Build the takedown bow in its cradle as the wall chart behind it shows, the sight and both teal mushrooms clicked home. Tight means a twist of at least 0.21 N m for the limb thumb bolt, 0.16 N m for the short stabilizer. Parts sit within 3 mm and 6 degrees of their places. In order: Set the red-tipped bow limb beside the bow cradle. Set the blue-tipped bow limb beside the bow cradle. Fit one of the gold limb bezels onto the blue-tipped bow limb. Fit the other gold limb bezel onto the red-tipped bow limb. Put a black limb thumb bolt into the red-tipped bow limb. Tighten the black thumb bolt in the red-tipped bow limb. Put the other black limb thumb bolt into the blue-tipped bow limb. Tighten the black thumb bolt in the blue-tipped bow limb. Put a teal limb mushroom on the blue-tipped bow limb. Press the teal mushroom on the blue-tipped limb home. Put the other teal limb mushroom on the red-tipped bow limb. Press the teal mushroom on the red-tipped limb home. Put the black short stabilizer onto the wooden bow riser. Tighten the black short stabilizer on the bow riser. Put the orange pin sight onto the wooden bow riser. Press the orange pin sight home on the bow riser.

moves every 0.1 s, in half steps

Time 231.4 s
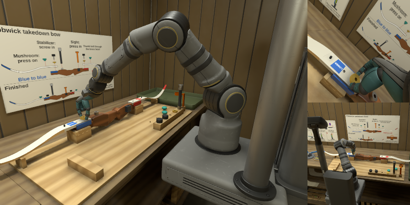C517 R426569424498600496414501551013t513521604i512556605m505538553e511487379

R496502496
hold
hold
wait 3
Rt501510498i502490498
Rt500501500i500499500
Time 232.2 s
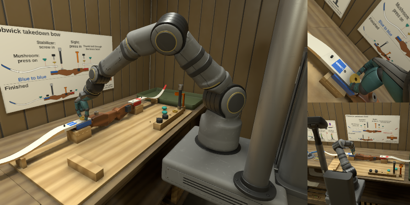C517 R426569424500600500414500551014t513521604i512556605m505538553e510488376

Rt500499500i500501500
Rt500499500i500501500
Rt500498500i500502500
Rt500498500i500502500
Rt500494500i500507500m500499503
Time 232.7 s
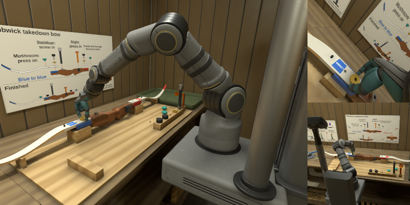C517 R426569424500600500414500551018t513518605i512559605m505538553e510489376

Rm500499506
Rt500496500m500499506
Rm500500505
Rm500500504
hold
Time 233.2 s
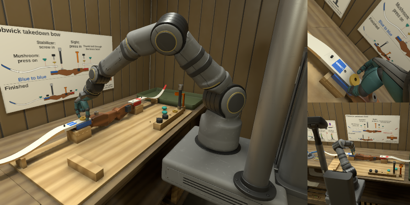C517 R426569424500600500414500551026t513513605i512566605m505536561e510489376

R502492502
R502478502
R508466504t500499500i501501500
R516460509
R533466522i500501500
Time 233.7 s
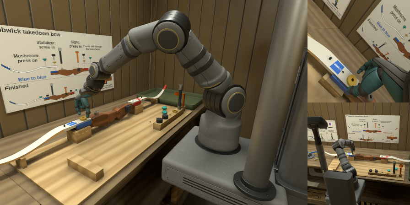C517 R426566424500600500414500551026t513512605i513566605m505536562e512487375

R554476535e533468512
R579486552
R601494565
R618502574
R626508579
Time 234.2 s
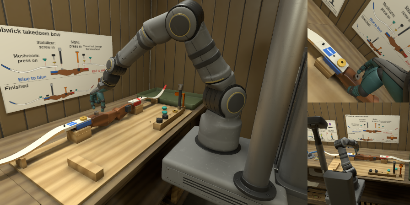C517 R442562434500600500414500551027t513512605i513567605m505536562e521478381

R630510581
R630510581
R630510581
R630510579
R628510579
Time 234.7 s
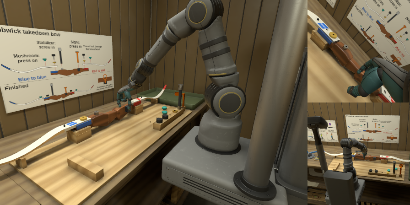C517 R468564449500600500414500551027t513512605i513567605m505536562e536472393

R628510581
R628510581
R628512581
R630512581
R630512581e492508532
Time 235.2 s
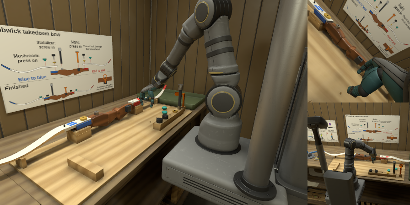C517 R494566465500600499414500551027t513512605i513567605m505536562e542471399

R630510581
R628510581
R624512577
R616514572
R599516561
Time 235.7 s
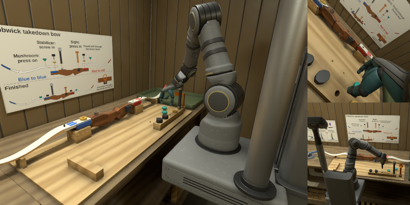C517 R519569481500600499414500551027t513512605i513567605m505536562e539474408

R578516548
R552516533500502500500
R531514520
R515510511
hold
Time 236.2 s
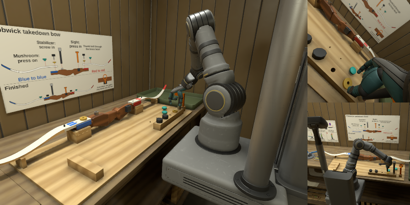C517 R531572488499600499414500552027t513512605i513567605m505536562e538478417

hold
hold
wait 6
R500514500
R498530500
R498546500
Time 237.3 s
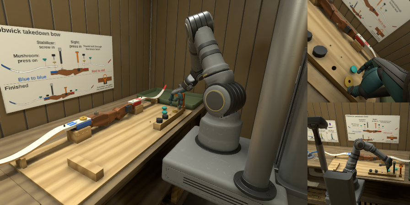C517 R531574488500600500415500552027t513512605i513567605m505536562e538479418

R498550500t500503500i500497500
R500542500t500505500i500495500
R500528500t500505500i500495500
R500514500t500505500i500495500
Rt500505500i500495500
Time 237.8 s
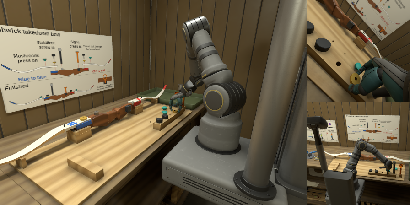C517 R531581488500600500415500552019t513517605i513561605m505536562e536482422

Rt500504500i500494500
Rt500505500i500494500
Rt500505500i501493500
Rt500505499i501494499
R500502500500500498500t501513497i502487496m500500498
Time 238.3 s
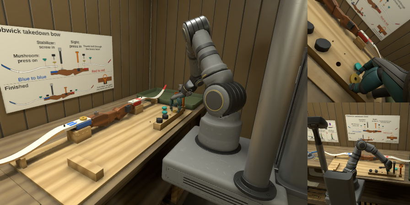C517 R531581488499600500415500552015t513520605i513559606m505536562e537482422

Rt502520494i503480493m500500497
Rt502520493i503478492
Rt502521493i503477492m500500497
R500502500m500500497
R502502500500500500500
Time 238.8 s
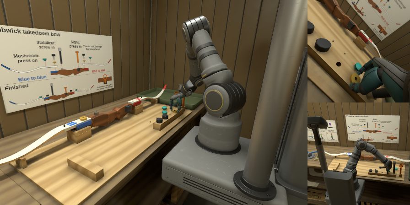C517 R531581488500600500414500552014t512521604i512558606m505537557e536482422

Rm500500497
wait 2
R500488502m500500498
R496474502
R480456505500498500500
R458442506e494482466
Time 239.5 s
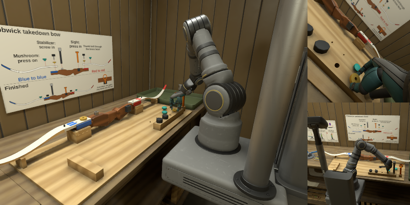C517 R530578488500600500414500552013t513522604i512557605m506537554e537481420

R425444510500494500500i504479493m500501499
R397450515500492500500
R377458518500490500500
R367466519500490500500
R361472519500490500500
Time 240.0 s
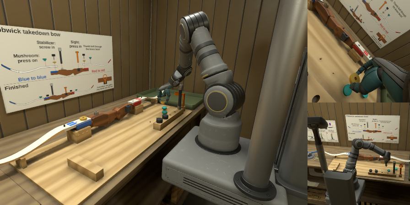C517 R511568491500600500412500547013t512522604i514557606m506538553e532480415

R359476519500490500500
R361478519500490500500
R363480519500490500500e445538509
R375484517502490502500e447540511
R387488516502492502500
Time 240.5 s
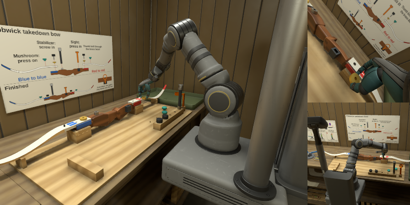C517 R483564495501600499409501541013t512522604i515557606m506538553e522486417

R411494511502494502500t504520494
R433498508500496500500
R458502506500496500500
R476504505
hold
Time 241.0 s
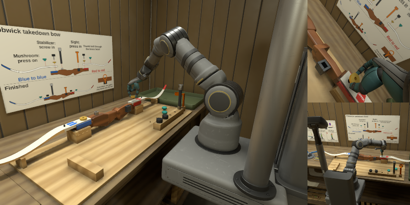C517 R470564497501600500407501537013t513522604i515557606m506538553e517492419

R496502502t504521493i501480493
hold
R500500500
hold
hold
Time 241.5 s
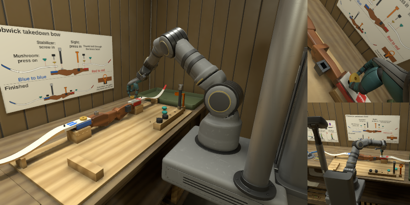C517 R469564497500600500407500537013t515522604i512557605m506538553e517492419

hold
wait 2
R502500502496500502500
R502502502492500504500
R502506504486500507500
R502510506479500509500
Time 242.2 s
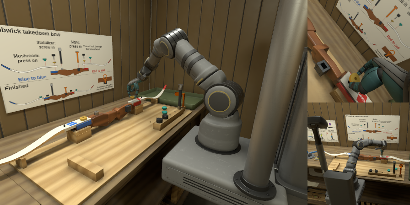C517 R469564497499600496407500537013t515522604i512557605m506538553e517493421

R504514506475500511500t501521493
R504514506473500511500
R504512506478500509500
R504508504482500507500
R502506502
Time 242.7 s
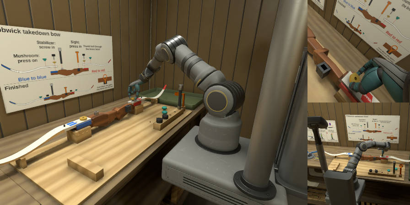C517 R470567497492598481407500537013t514522604i512557605m506538553e519499428

R502508502494500504500
hold
R500506500t500521493
R500504502
R502502504
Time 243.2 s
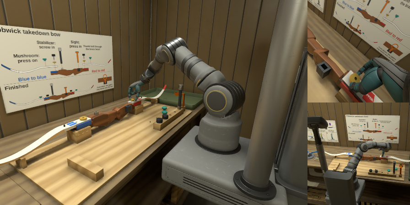C517 R470568497491597478407500537013t513522604i512557605m506538553e519500429

R502500504502500498500
R502500504508500496500
R500500500516500493500
R500500496527500489500
R498500492533500488500
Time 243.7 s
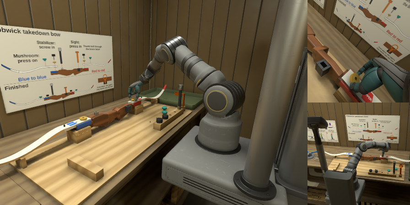C517 R470569498494599485407500537013t513522604i512557605m506538553e518498427

R499500490533500486500
R498502492525500489500
R498502496
hold
hold
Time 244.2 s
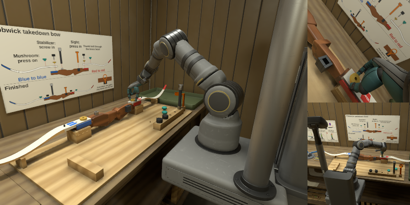C517 R470569497500600500407500537013t513522604i512557605m506538553e517494421

hold
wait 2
R500502500t501510497i502489497
Rt499500500i500499500
Rt500499500i500501500
Rt500499500i500502500
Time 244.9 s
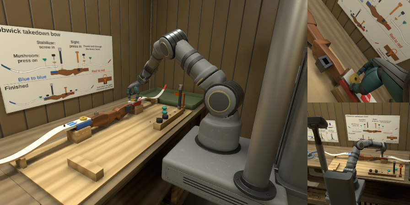C517 R470569497500600500407500537016t512519605i512558606m506538553e517494421

Rt500499500i500502500
Rt500498500i500503500
Rt500493500i500508500m500499504
Rt500494500i500509500m500499506
Ri500504500m500499507
